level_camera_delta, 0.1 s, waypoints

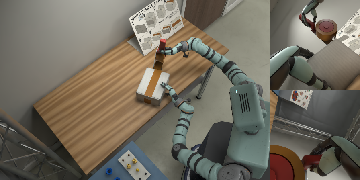R 118 1138 905, -95 22 23, -31 -50 -80, 15, tips 1 24 102, 18 47 104, 4 56 106. L 141 1354 770, -62 45 65, 31 89 -32, 78, tips 13 6 105, 18 -85 105, 4 -85 105. Base. Camera 1419, -3 87 49, 100 4 0

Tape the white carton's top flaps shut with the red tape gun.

R502495502510500496485t525536482i499489495m500482491 L499505500499500499485t500500499i499512502m500510500 B500500500
